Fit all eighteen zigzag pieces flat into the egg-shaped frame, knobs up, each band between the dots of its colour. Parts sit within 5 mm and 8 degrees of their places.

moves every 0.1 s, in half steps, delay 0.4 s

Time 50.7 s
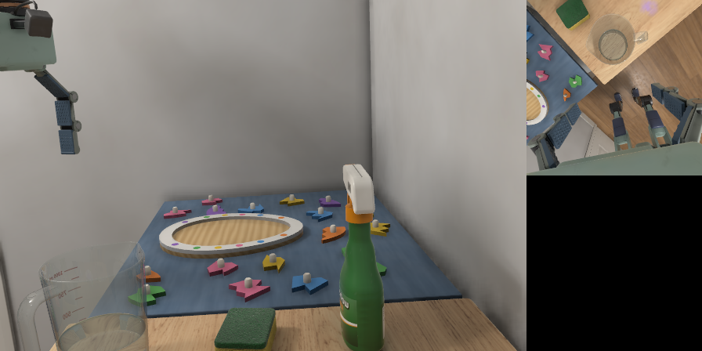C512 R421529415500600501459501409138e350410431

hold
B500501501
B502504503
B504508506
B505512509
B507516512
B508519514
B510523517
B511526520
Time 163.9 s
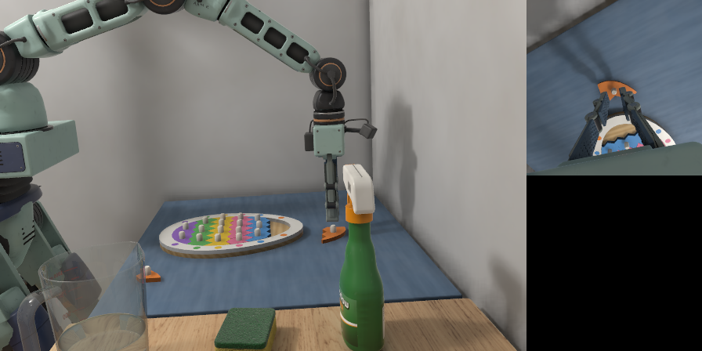C512 R530580519500600501483501401025e454466514

R500512500
R500506500500500500475
R500502500
hold
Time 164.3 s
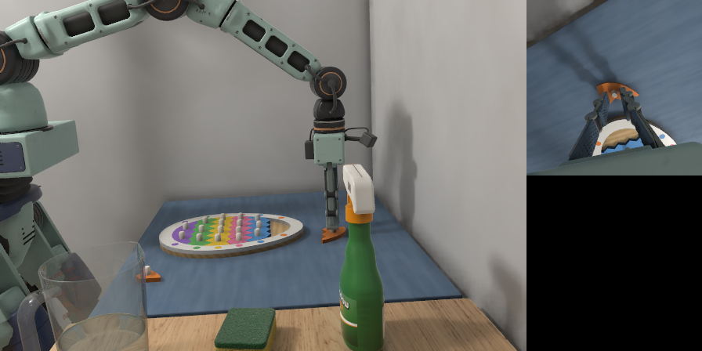C512 R530585519500600501483501401025e455469515

hold
hold
hold
R500496500
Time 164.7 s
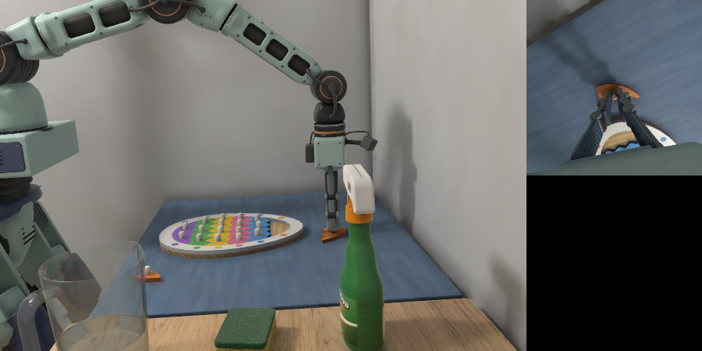C512 R530586519500600501483501401012e456470515

R500472500
R496446501500498500500
R471442506500494500500
R438456509500490500500
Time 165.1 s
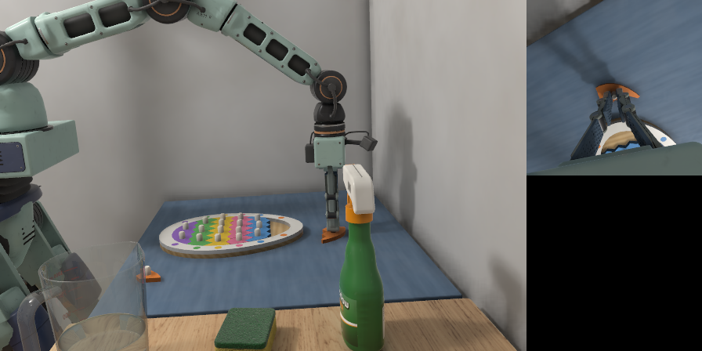C512 R530586519500600501483501401012e456470515

R407476514500486500500
R388492519500482502500
R396512517499484504500
R421522512499488504500
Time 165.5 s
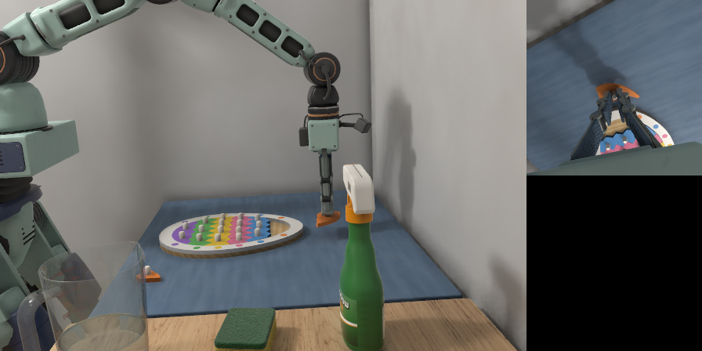C512 R524576520501600501487501401012e451456514

R458518508
R485506504502496502500
R498500500
R500500498500500500500
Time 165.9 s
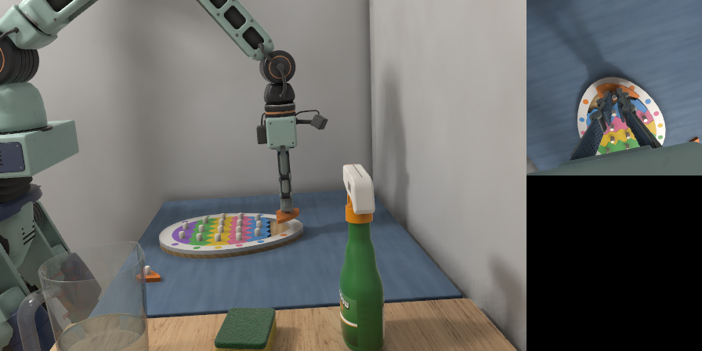C512 R503577523501600501499501400012e443442515

hold
R500504500
R502516500
R502528500500502500500
